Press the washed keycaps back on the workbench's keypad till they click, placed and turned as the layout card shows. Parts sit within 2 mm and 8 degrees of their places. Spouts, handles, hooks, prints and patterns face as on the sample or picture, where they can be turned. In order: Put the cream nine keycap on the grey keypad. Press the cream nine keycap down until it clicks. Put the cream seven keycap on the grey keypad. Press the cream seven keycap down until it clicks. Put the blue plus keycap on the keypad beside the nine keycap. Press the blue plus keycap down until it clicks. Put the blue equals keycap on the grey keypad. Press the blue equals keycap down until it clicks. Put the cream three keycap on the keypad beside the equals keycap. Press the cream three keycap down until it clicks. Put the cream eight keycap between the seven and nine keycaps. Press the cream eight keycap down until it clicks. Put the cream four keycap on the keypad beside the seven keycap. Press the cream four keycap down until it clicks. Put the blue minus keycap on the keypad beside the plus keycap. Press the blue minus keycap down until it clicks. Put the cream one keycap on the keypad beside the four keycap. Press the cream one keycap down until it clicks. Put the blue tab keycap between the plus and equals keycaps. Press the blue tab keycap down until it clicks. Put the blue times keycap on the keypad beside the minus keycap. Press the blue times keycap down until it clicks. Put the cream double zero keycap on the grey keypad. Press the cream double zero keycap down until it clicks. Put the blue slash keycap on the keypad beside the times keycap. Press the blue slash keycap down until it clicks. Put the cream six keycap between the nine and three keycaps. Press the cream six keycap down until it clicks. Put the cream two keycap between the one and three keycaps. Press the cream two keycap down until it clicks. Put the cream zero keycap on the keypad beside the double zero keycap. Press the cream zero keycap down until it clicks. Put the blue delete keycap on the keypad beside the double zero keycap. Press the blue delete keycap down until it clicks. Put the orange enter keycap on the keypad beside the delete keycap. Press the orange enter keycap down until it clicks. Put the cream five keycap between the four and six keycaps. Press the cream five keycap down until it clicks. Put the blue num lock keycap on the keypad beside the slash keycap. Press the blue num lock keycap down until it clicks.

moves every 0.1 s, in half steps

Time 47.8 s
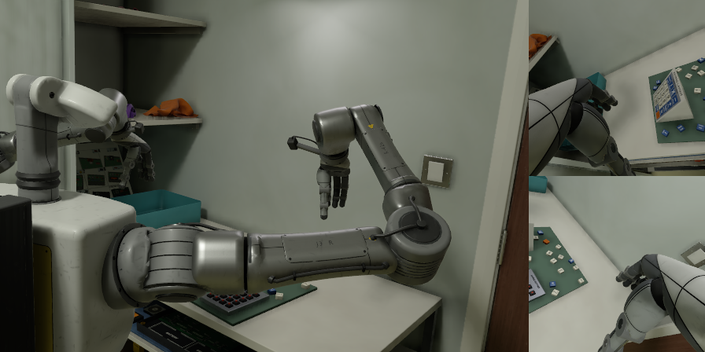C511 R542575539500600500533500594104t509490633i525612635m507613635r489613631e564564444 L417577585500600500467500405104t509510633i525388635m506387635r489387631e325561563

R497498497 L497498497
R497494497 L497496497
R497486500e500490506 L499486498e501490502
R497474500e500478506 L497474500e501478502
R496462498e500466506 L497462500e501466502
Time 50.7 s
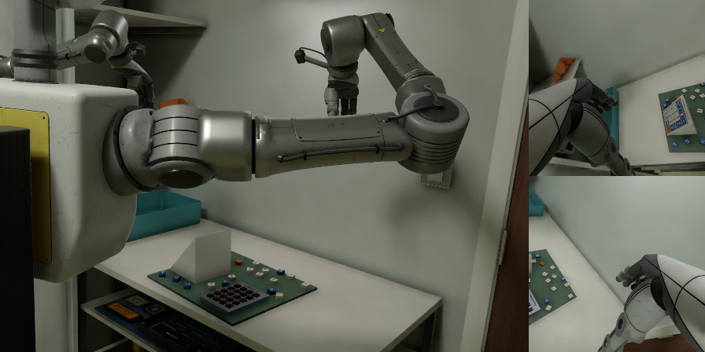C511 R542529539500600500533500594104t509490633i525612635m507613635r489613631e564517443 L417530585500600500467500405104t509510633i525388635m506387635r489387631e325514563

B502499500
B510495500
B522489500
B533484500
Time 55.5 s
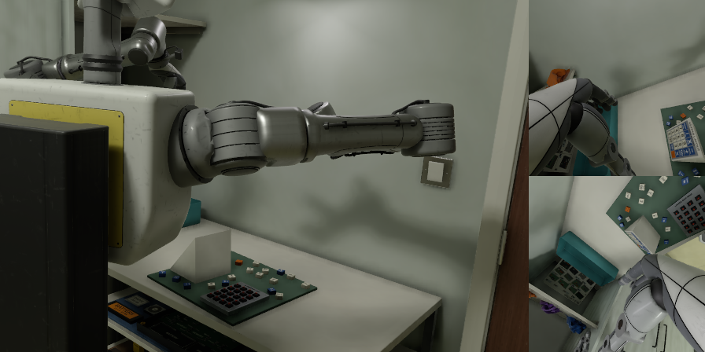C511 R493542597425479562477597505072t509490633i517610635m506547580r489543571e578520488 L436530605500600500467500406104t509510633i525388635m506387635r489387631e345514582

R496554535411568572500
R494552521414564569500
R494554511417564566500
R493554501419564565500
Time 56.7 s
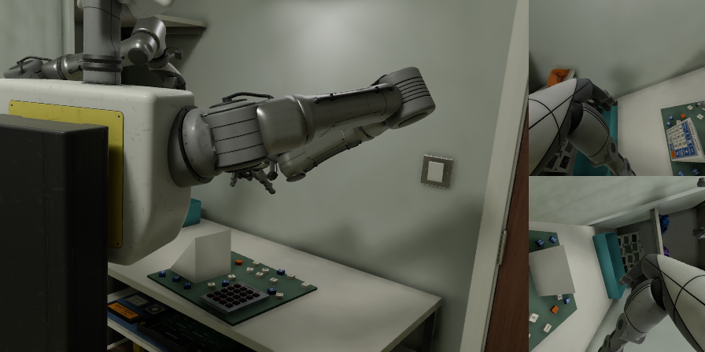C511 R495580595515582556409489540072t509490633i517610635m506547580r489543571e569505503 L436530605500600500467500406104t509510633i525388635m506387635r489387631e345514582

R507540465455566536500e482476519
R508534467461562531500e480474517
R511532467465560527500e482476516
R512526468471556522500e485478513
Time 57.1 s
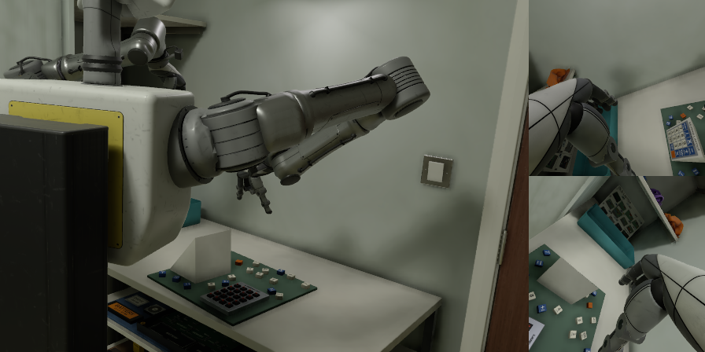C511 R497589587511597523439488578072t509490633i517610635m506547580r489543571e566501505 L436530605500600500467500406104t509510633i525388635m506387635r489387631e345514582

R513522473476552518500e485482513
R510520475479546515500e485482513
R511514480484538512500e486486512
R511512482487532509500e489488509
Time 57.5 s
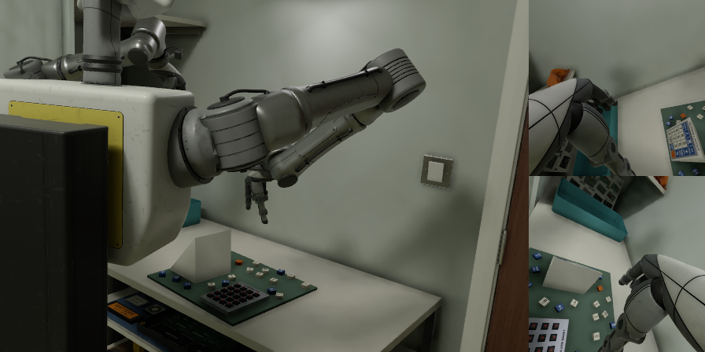C511 R499594581504600506469495595072t509490633i517610635m506547580r489543571e564497506 L436530605500600500467500405104t509510633i525388635m506387635r489387631e345514582

R509508487490526506500e489490509
R506506489494520505500e491494508
R503502492497512503500e497498505
hold
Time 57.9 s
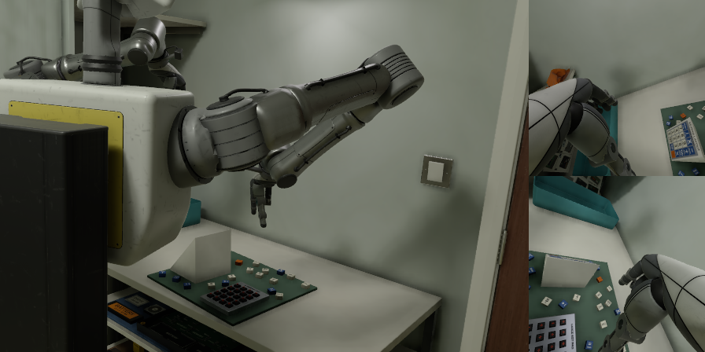C511 R501595579500600501483499599072t509490633i517610635m506547580r489543571e563496507 L436530605500600500467500406104t509510633i525388635m506387635r489387631e345514582

hold
hold
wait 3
R499498496
hold
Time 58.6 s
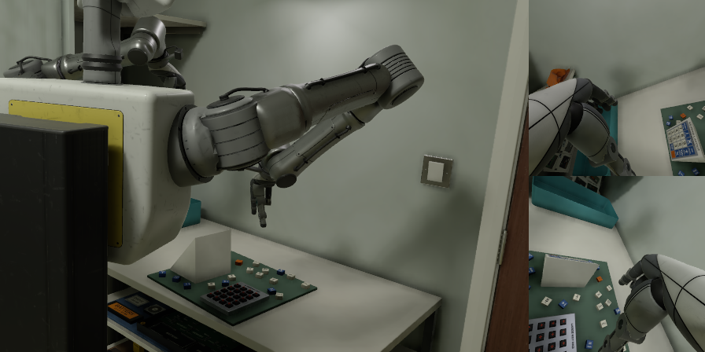C511 R501595579500600500484500599072t509490633i517610635m506547580r489543571e563496507 L436530605500600500467500406104t509510633i525388635m506387635r489387631e345514582

R499498496
hold
hold
R500492500t501503501i499500500
R500488503500502500500t501506501i500497501
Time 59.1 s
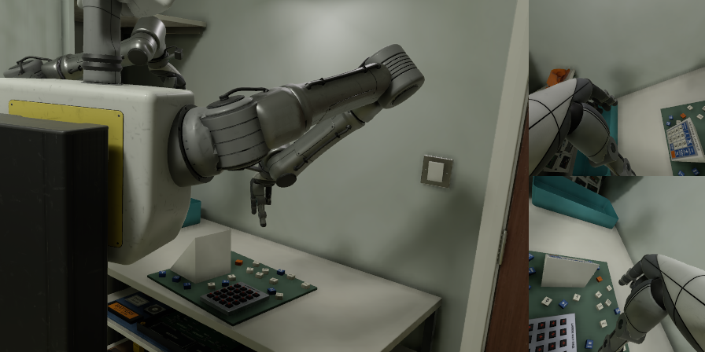C511 R501594579500600500484500599071t509491633i516609635m506547580r489543571e563496507 L436530605500600500467500406104t509510633i525388635m506387635r489387631e345514582

R498488510t502509500i500494500
R496494514500502500500t502510500i500491500
R497500521500504500500t502510500i500491500
R498508528500506500500t502510498i500491498
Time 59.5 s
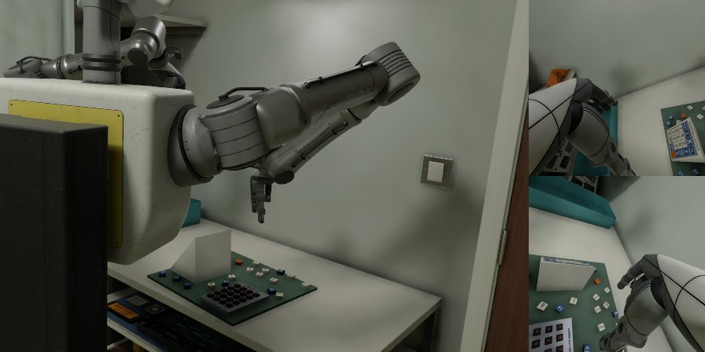C511 R500594583500600500487500599052t511504634i516598636m506547580r489543571e562495509 L436530605500600500467500405104t509510633i525388635m506387635r489387631e345514582

R498516531500506500500t502511495i500490495
R496522532500506500500t503510491i500490491
R495530534500508500500t503510490i500490490
R495538534500508500500t502510493i500491493e477534538
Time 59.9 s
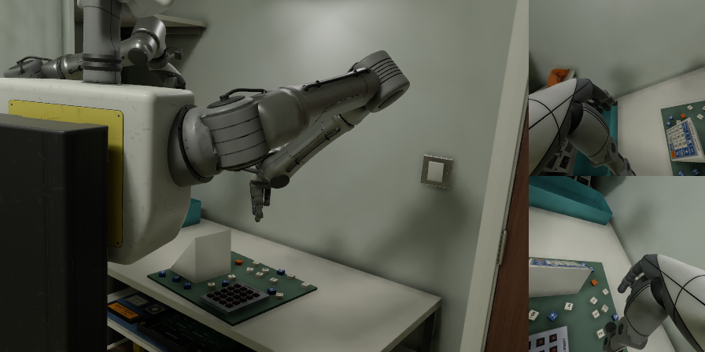C511 R500600590500600499492501600031t514518624i516584625m506547580r489543571e559499515 L436530605500600500467500406104t509510633i525388635m506387635r489387631e345514582

R496544532502510499500t502509497i501490497e479540537
R496546532502510499500i501490499e480544535
R498548531503510500500t501504500i501495500e483552533
R498550531503510500500i500496500e482554531
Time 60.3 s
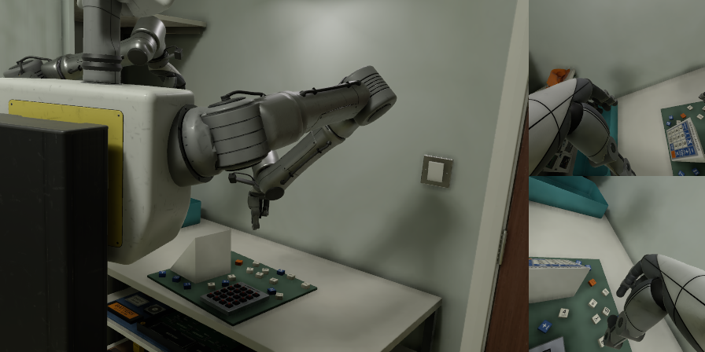C511 R499609597500600500498500600019t516525622i517574624m507547580r489543571e555507522 L436530605500600500467500406104t509510633i525388635m506387635r489387631e345514582

R498552528502510499500t500503500i500498500e481556530
R497554527500510500500t499498500i500495499e475552529
R495554525501510502500t500505498i502490496m500500498r500500498
R497556524501510502500t500503500i500499500m500501500r500500501
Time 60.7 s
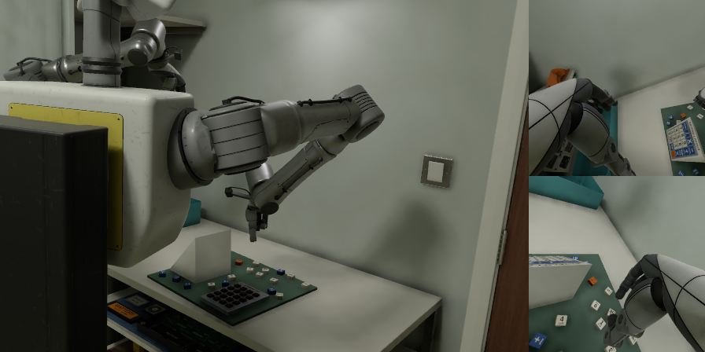C511 R499621603500600499505501600013t516528621i519567622m507547579r489543570e551517527 L436530605500600500467500405104t509510633i525388635m506387635r489387631e345515582

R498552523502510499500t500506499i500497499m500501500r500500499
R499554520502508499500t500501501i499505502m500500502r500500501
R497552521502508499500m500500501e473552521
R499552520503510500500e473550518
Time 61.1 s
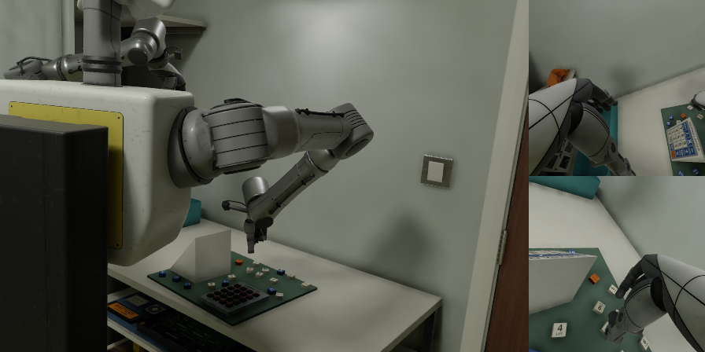C511 R499631608500600499511501599012t516530622i518571623m507547580r489543571e547527531 L436530605500600500467500406104t509510633i525388635m506387635r489387631e345514582

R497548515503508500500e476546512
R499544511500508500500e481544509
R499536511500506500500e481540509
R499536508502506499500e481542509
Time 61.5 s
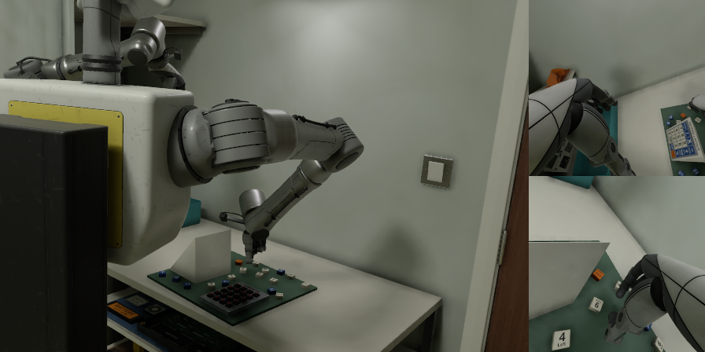C511 R498641611500600499516501599013t516530622i518572624m507547580r489543571e543536533 L436531605500600500467500405104t509510633i525388635m506387635r489387631e345514582

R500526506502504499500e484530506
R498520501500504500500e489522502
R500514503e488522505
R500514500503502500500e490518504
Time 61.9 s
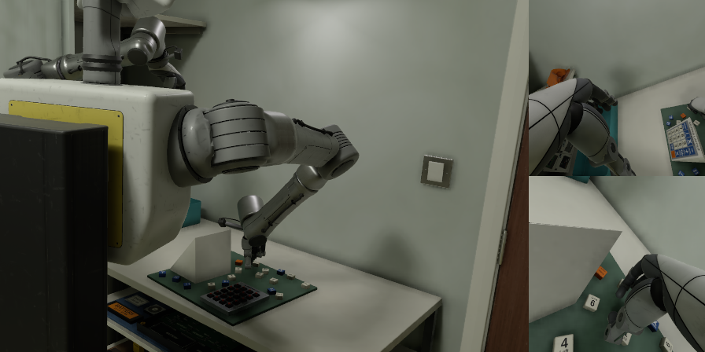C511 R498646612500600499519501598013t516530622i518572624m507547580r489543571e540541534 L436530605500600500467500406104t509510633i525388635m506387635r489387631e345514582

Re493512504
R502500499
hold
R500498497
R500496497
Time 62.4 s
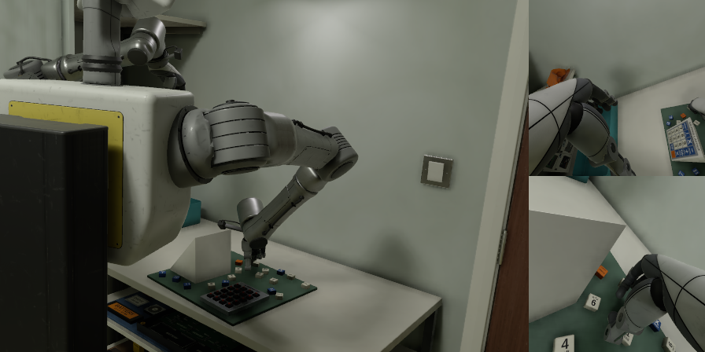C511 R498647613500600500519500598013t516530622i518572624m507547580r489543571e540542534 L436530605500600500467500406104t509510633i525388635m506387635r489387631e345514582

R497490497
R495480497500498500500
R483476496500494500500
R471480494500490500500
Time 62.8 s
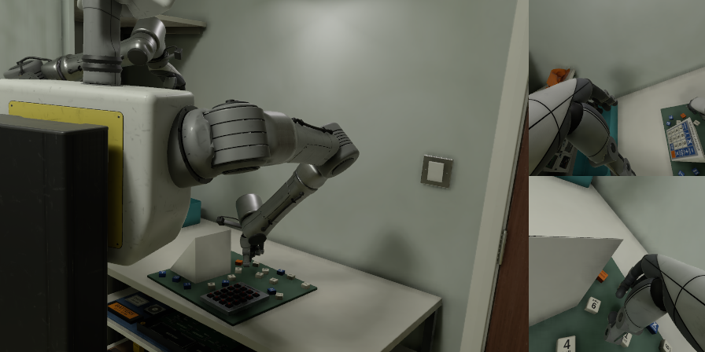C511 R496643612500600500517500599013t516530622i518572624m507547580r489543571e540539534 L436530605500600500467500406104t509510633i525388635m506387635r489387631e345514582

R461494494500488500500
R464510495500490500500
R475518495500492500500
R489518496500494500500
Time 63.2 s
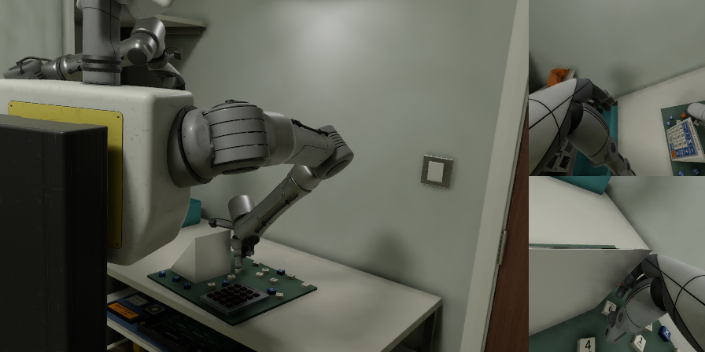C511 R490645612500600500511500599013t516530622i518572624m507547580r489543571e538541535 L436530605500600500467500405104t509510633i525388635m506387635r489387631e345514582

R497512497
hold
hold
hold
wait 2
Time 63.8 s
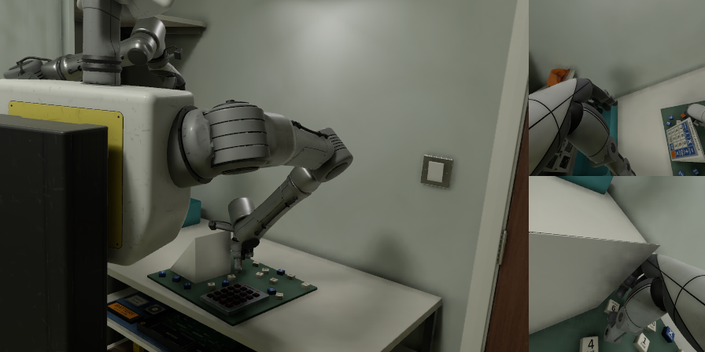C511 R489647612500600500509500600013t516530622i518572624m507547580r489543571e537543535 L436530605500600500467500406104t509510633i525388635m506387635r489387631e345514582

hold
R502498499
hold
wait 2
R500504497t500501500i500499500
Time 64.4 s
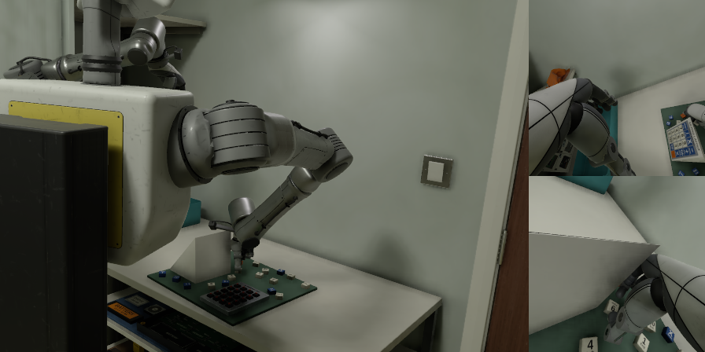C511 R490647612500600500510500600013t516530622i518572624m507547580r489543571e537543535 L436530605500600500467500406104t509510633i525388635m506387635r489387631e345514582

R500510497t500504499i500496499m500500498r500500499
Rt500501500i500499500m500499500r500500501
Rt501504500i501496500m500500501r500500501
Rt501504500i501496500m500500501
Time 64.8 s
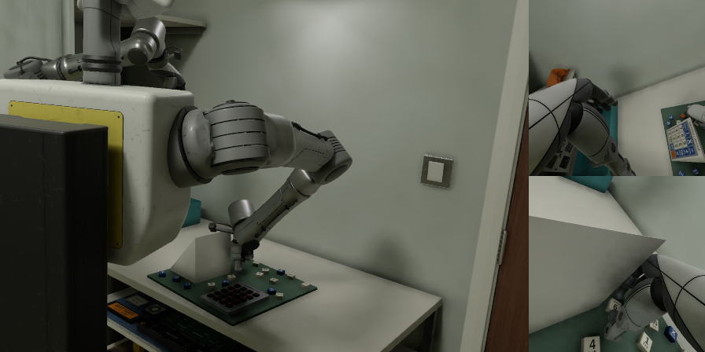C511 R490648612500600500510500600008t517533622i518569624m507547580r489543572e537544535 L436530605500600500467500406104t509510633i525388635m506387635r489387631e345514582

R500498497
Rt501505500i500495500r500500499
Rt500501500
Rt500501499i500498499
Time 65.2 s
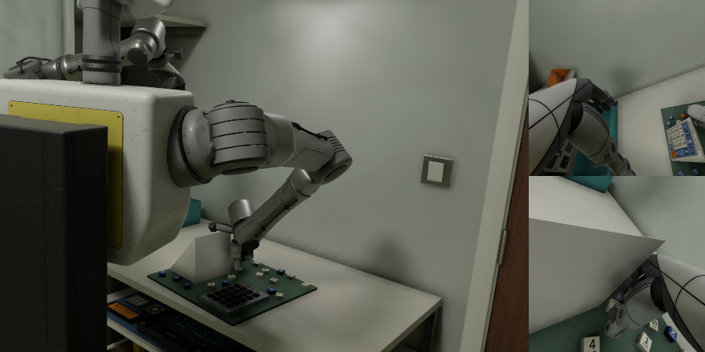C511 R489648612500600500510500600005t517535623i518565624m507547580r489543571e537544535 L436530605500600500467500406104t509510633i525388635m506387635r489387631e345514582

Rt500504498i500496497m500500497r500500497
Rt500505498
R500498497t501506499i501496499m500500496r500500497
R505490493500494500500t500506499m500500497r500500497
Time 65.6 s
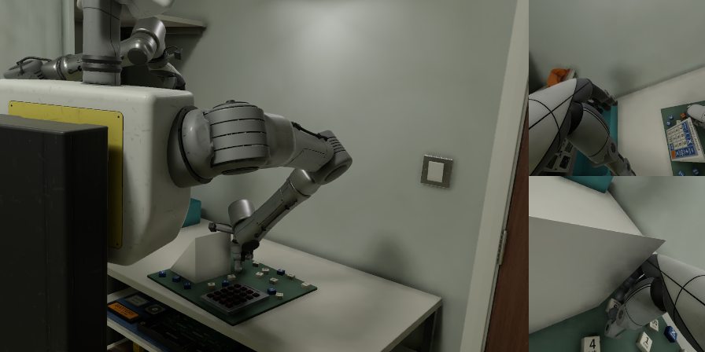C511 R489648612500600500509500600004t517536622i519566623m507547576r489543568e537544535 L436530605500600500467500406104t509510633i525388635m506387635r489387631e345514582

R508484488500484500500t500505499m500500497r500500497
R516478481500470500500m500500497r500500497e528472486
R520476472500454500500e537468481
R527474461500436500500i500495498m500500497r500501497e549466471
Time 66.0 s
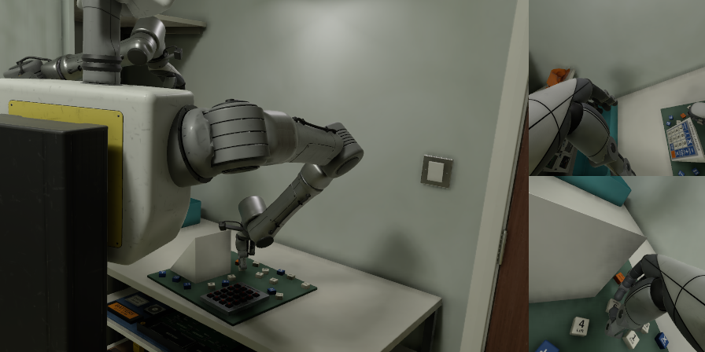C511 R492645609501600500490500599004t517536622i519566624m507547573r489543565e543539533 L436530605500600500467500406104t509510633i525388635m506387635r489387631e345514582

R529476451498422501500
R531476444498414501500
R527476440498410501500m500501498r500502499
R523478435498408501500
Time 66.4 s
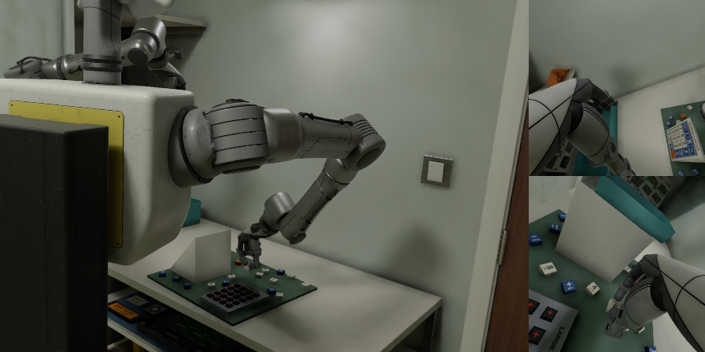C511 R498640597501600501431500572004t517536622i518566624m507547570r489545562e553533526 L436530605500600500467500406104t509510633i525388635m506387635r489387631e345514582

R518482432498406501500
R511484430498406501500
R505486429497406500500
R501490428497408500500
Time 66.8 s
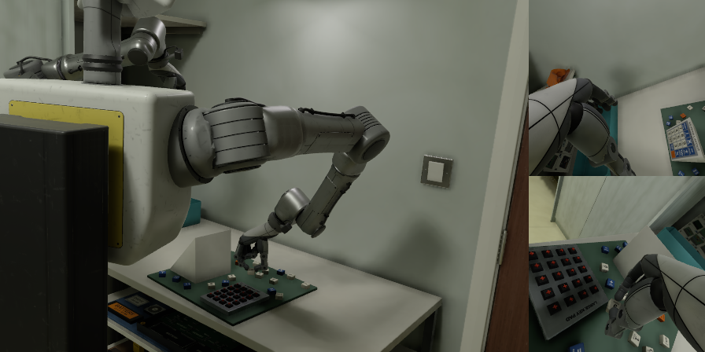C511 R500637583501600502401500516005t517536622i518566624m507548569r489546562e554528524 L436530605500600500467500405104t509510633i525388635m506387635r489387631e345514582

R494494429497408500500
R488498431497410500500e467506529
R483500435496414498500e468518525
R483504446496426498500e464518529
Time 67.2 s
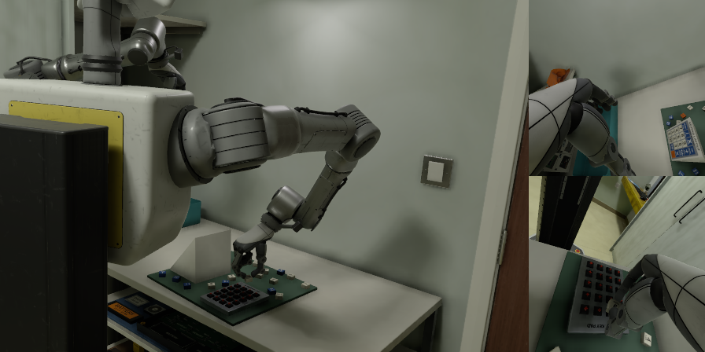C511 R498637571500600501407500462005t517536622i518566624m507548569r489546562e550528528 L436530605500600500467500406104t509510633i525388635m506387635r489387631e345514582

R485508458497440500500
R487512469497458500500
R490512479499472498500
R495508488499486498500
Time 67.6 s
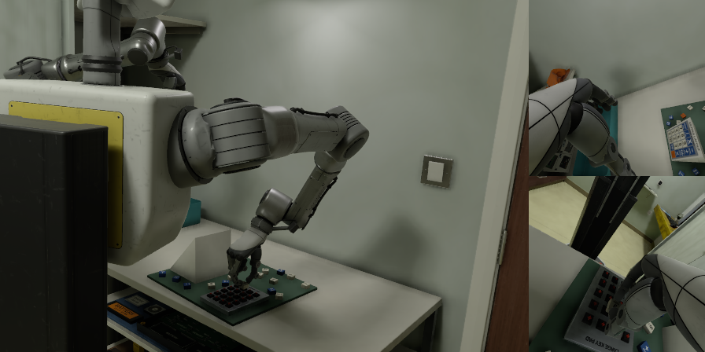C511 R495639564500600500426500433005t517536622i518566624m507548569r489546562e545529532 L436530605500600500467500406104t509510633i525388635m506387635r489387631e345514582

Rt500505499
Rt500505499
Rt500505498
R499500498t500505498
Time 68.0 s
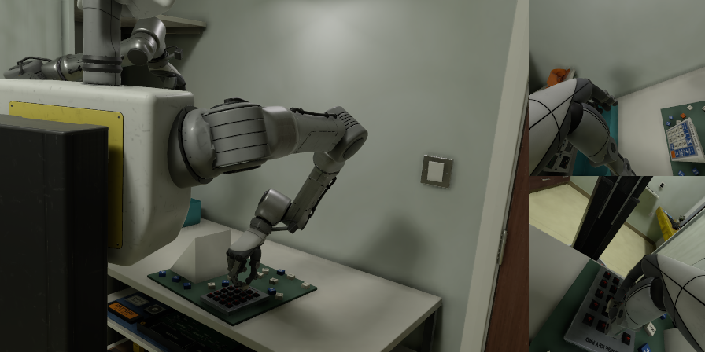C511 R495639564500600500426500433004t517536623i518566624m507548569r489546562e544530533 L436530605500600500467500406104t509510633i525388635m506387635r489387631e345514582

R499508498500504500500t499505498
R499516498500506500500t499505498
R500518497t499505498
R500514497t499505498
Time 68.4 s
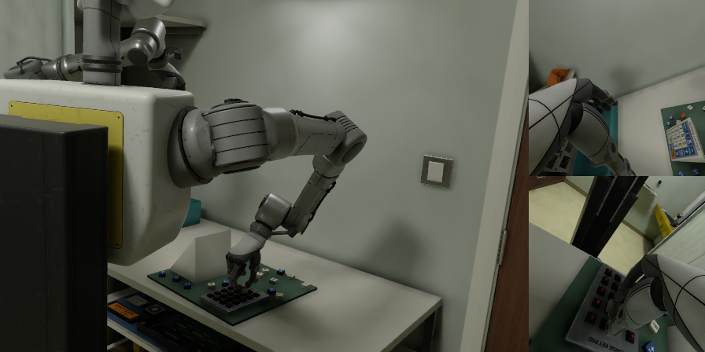C511 R495643564500600500424500435005t517536622i518566624m507548569r489546562e544532533 L436530605500600500467500406104t509510633i525388635m506387635r489387631e345514582

R500508497t499505498
R500506497t500503499i501496498
Rt500501500i500499500
Rt500499500i500501500
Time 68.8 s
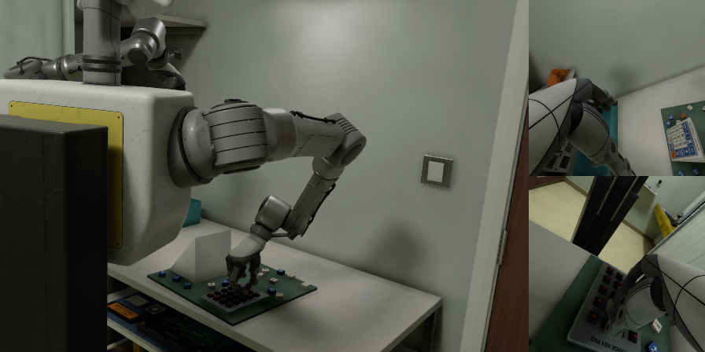C511 R495644564500600500424500435005t517536622i518565624m507548569r489546562e543533533 L436530605500600500467500406104t509510633i525388635m506387635r489387631e345514582

hold
Rt500499500i500502500
Rt500499500i500502500
Rt499497500i499503500
Rm500499503r500499503
Ri500501500m500499506r500499505
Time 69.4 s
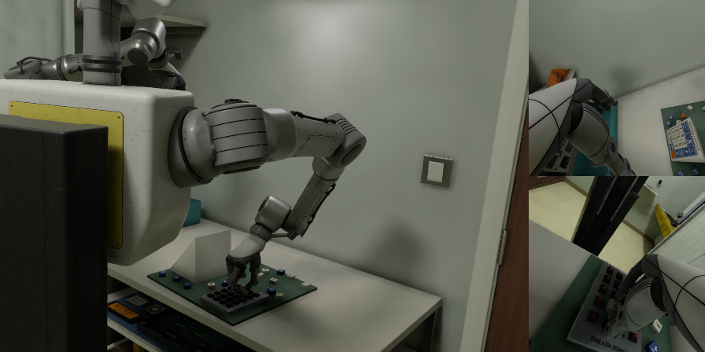C511 R495644564500600500424500435009t517533622i518569624m507548570r489546562e543534533 L436530605500600500467500406104t509510633i525388635m506387635r489387631e345514582

Rm500500507r500499506
Rm500500507r500499505
Rr500498504
R500496497r500499503
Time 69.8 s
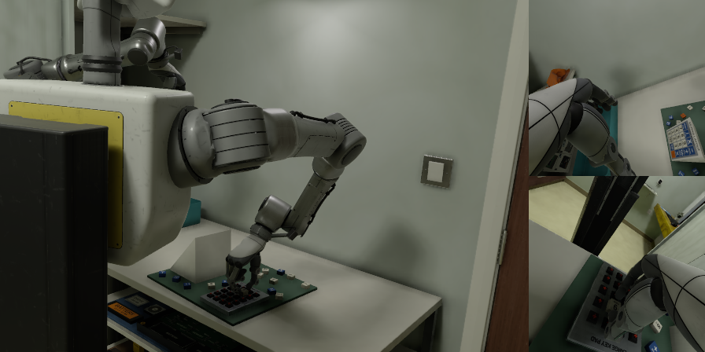C511 R495644564500600500424500435010t517532622i518569624m507547579r489544569e543534533 L436530605500600500467500406104t509510633i525388635m506387635r489387631e345514582

R500490497m500500501
R499486498t500502500i500498500m500500501
R498490501t501505500i500495500
R497494503t501505500
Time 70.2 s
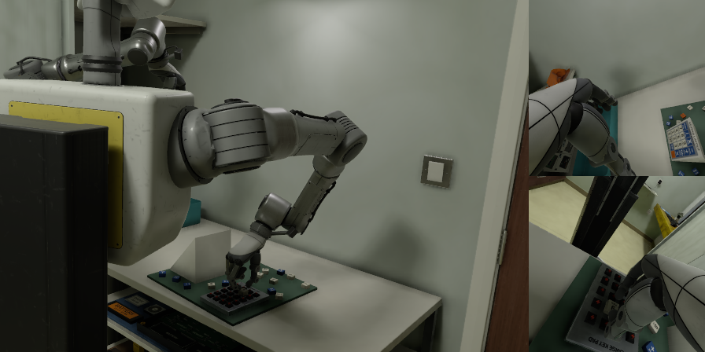C511 R495642564500600500424500435007t517534622i518568624m507547580r489544571e544532533 L436530605500600500467500406104t509510633i525388635m506387635r489387631e345514582

R496498501t501505500i501495500
R497500500t501505500i501495500
R500502497t501505500i501495500
R500504497t501505500i500495500
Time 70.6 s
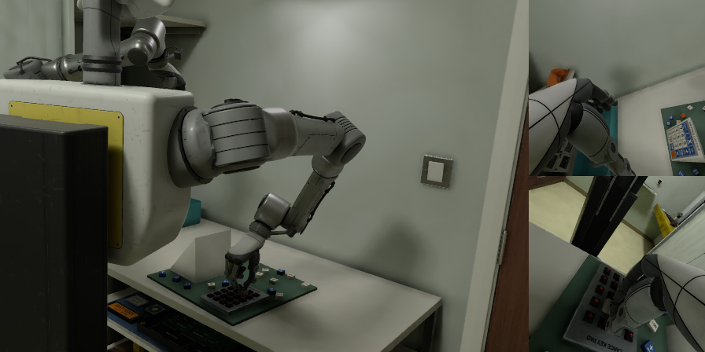C511 R494642565500600500424500435000t518540623i519561624m507547580r489544571e543533533 L436530605500600500467500406104t509510633i525388635m506387635r489387631e345514582

R500508497t501505500i500495500
R500514497t500502500i500497500
R502520499t500503499i500497499m500500499r500500499
R503526500t501505498i501495498m500500497r500500497
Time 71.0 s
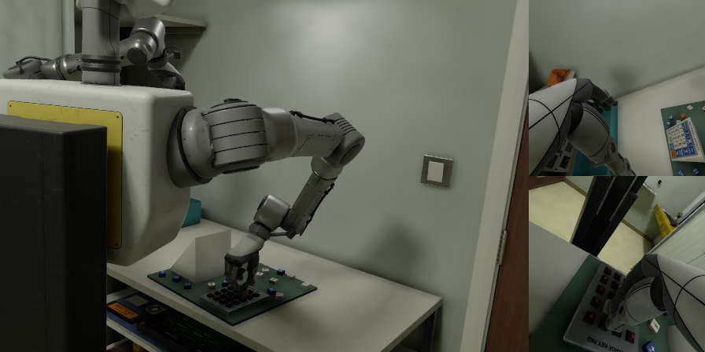C511 R494643565500600500424500435000t519544622i520557623m507547580r489544571e543534533 L436530604500600500467500406104t509510633i525388635m506387635r489387631e345514582

R503530500m500500496
R503530497t500504500r500500497
R503528497i500497501m500500497r500500497
Rt500504501m500500497r500500497
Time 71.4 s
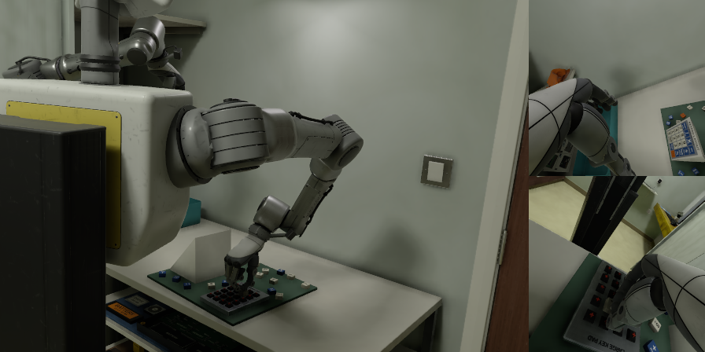C511 R494644565500600500424500435000t519545620i520556620m507547576r489544567e542535534 L436530604500600500467500406104t509510633i525388635m506387635r489387631e345514583

R503528497501500502500
Rt500504501m500500497r500501497
R503524497t500504500
R503508497t499499501i499502502m499500500r499500500
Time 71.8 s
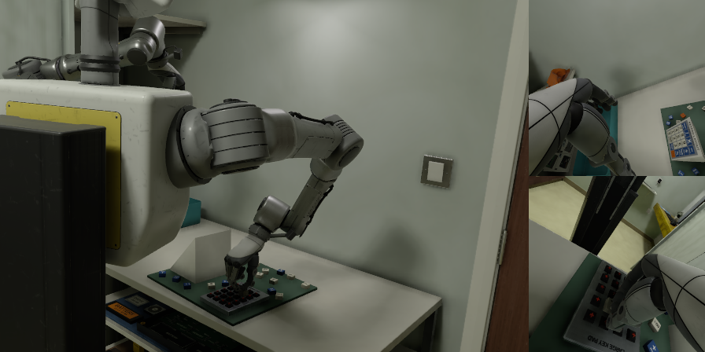C511 R494644565500600500424500435000t519545620i520556620m507547572r489544564e542535533 L436530604500600500467500406104t509510633i525388635m506387635r489387631e345515583

R506490498t498491502i498510503m500500502r500499505
R510478499500496500500t498486502i498515503m500500508r500499506
R516472500500488500500t498487501i498514502r500500506
R532476504501476502500r500500504e502502499
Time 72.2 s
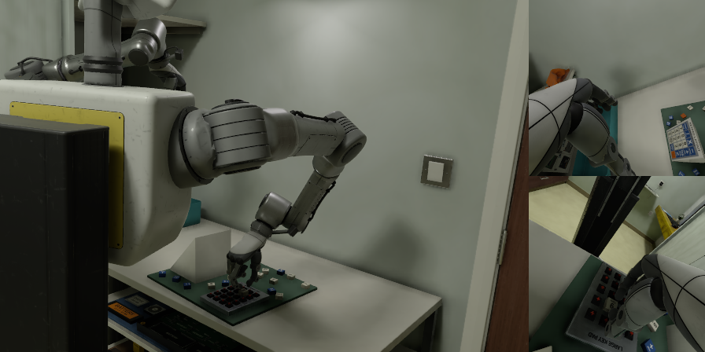C511 R496641566500600500426500432009t517533622i518570624m507547578r489544569e543532533 L436531605500600500467500405104t509510633i525388635m506387635r489387631e345514582

R555486508501462502500e497512500
R576502514500450500500e484524509
R586514520499442498500e477536510
R579524519499444498500i500499500e474548512
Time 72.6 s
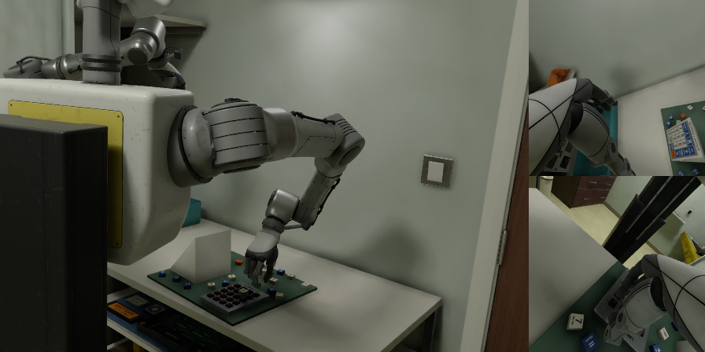C511 R510641568499600500452500413014t516529622i518572624m507547580r489544572e542535533 L436530605500600500467500405104t509510633i525388635m506387635r489387631e345514582

R564530513499452498500
R541528507500466497500
R520524501500478497500
R507514499
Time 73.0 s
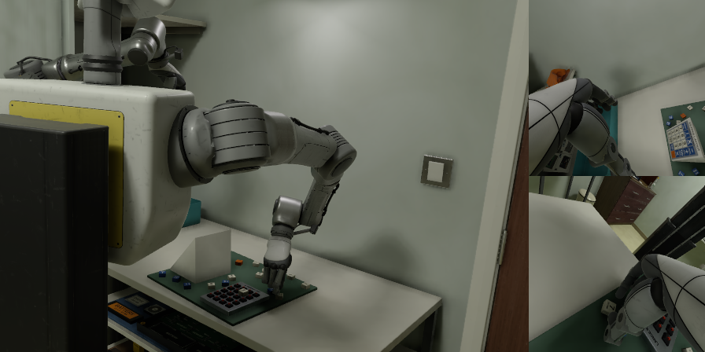C511 R519646571499600499475499403014t516529622i518572624m507547580r489544572e539541535 L436530605500600500467500406104t509510633i525388635m506387635r489387631e345514582

R502506499502496499500
hold
hold
R502504496500498500500t500501500i500498500
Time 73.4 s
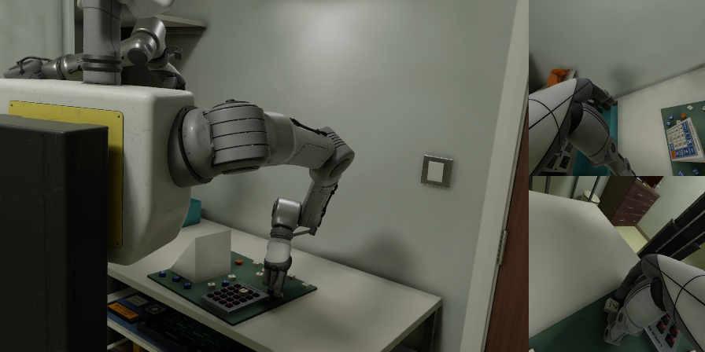C511 R520647571500600500477500403014t516529622i518572624m507547580r489544572e538542535 L436530605500600500467500406104t509510633i525388635m506387635r489387631e345514582

R503508495500496500500i500498499
Rt500504499i501495498m500500498r500500498
Rt500502500i500497500m500500501r500500499
Rt500504501i500496501r500500501
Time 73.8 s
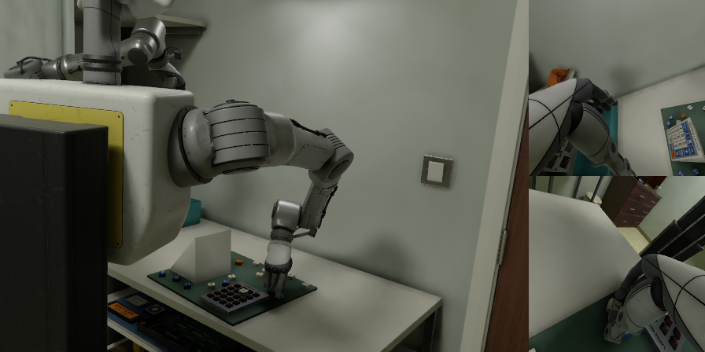C511 R520649570500600500479500402009t517532622i518568623m507547579r489544570e538543535 L436530605500600500467500406104t509510633i525388635m506387635r489387631e345514582

Rt500504501i500497501r500500501
Rt501504500i501495500
Rt501506500i501495500
Rt500503499i500497499m500500499r500500499
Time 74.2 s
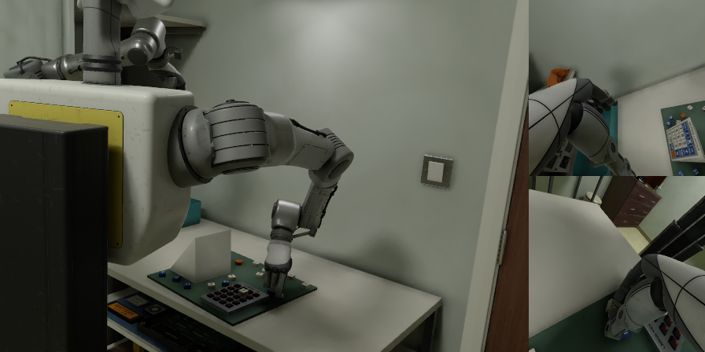C511 R520648570500600500479500402005t517535623i519565624m507547580r489544571e538543535 L436530605500600500467500406104t509510633i525388635m506387635r489387631e345514582

R500500497t500505498i500495497m500500497r500500497
Ri501495497m500500496r500500497
R500498497t501507498i501494498r500500497
R497490497500506500500t501507498m500500497r500500497
R496480498500516500500t501507498m500500497r500500497
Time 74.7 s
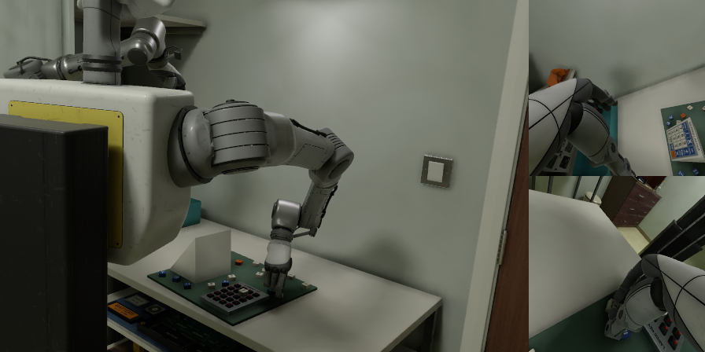C511 R520648570500600500479500402004t517535622i519565624m507547577r489544568e538542535 L436530605500600500467500406104t509510633i525388635m506387635r489387631e345514582

R490474498500534500500
R483470499500552500500t501506498m500500497r500501497
R472468498500570500500
R462468499501582502500i501493497m500500497r500501498
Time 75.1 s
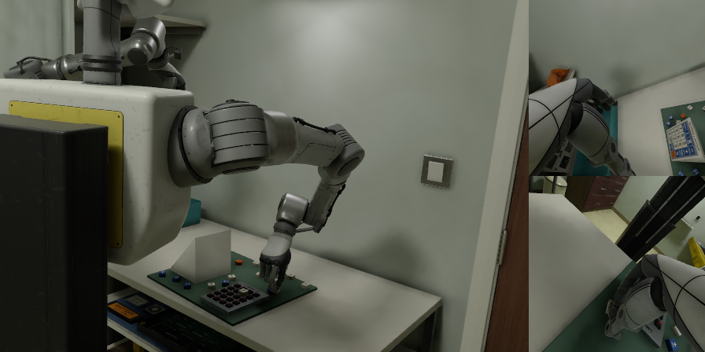C511 R516642571501600500446500416004t517536622i518565625m507547572r489544564e544539531 L436530605500600500467500406104t509510633i525388635m506387635r489387631e345514582

R453472498501590502500
R449476499501594502500m500501498r500501498
R445482500501596502500
R443484502501596502500
